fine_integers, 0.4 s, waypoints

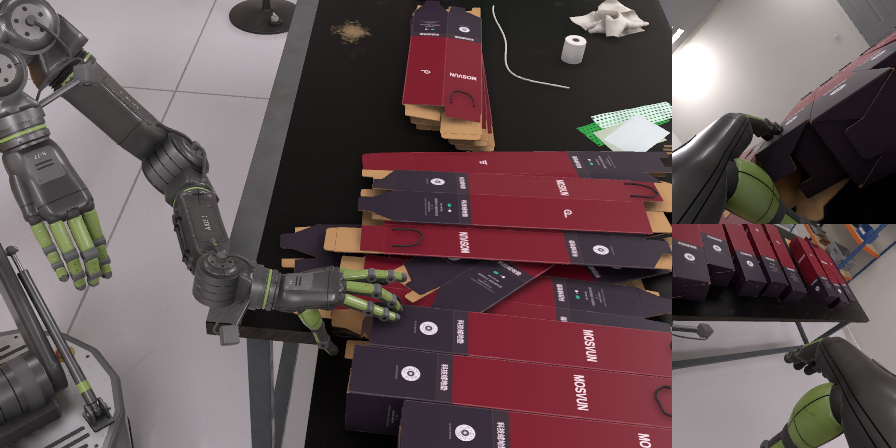R 487 77 1055, 0 0 -100, 100 0 0, 96, tips 15 -12 123, 21 106 124, 4 106 125, -13 107 122, -28 104 102. L 659 401 829, 47 49 -73, -49 -55 -68, 96, tips 20 7 123, 23 -110 122, 5 -114 124, -18 -144 98, -31 -112 97. Camera 1267 -191 1768, -57 50 -65, 64 77 4
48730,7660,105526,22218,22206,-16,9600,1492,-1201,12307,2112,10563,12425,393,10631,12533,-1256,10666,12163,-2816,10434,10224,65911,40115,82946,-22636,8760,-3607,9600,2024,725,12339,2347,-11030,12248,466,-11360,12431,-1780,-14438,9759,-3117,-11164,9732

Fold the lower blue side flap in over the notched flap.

48849,7649,105464,22226,22208,-28,9600,1492,-1200,12307,2112,10562,12425,393,10631,12533,-1256,10666,12164,-2816,10434,10224,66022,40116,81627,-22173,8626,-3685,9600,2320,1111,12254,2410,-9809,12658,401,-10583,12602,-1785,-14448,9748,-3169,-11125,9776
